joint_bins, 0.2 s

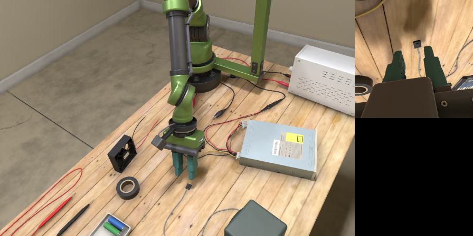R joints -23 28 9 114 -18 21 -154, 394 231 807, 30 18 -94, -19 97 12, 30. Camera 704 532 1444, -51 -49 -71, -61 79 -11

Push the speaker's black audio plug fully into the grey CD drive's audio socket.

130 149 133 87 117 188 105 76
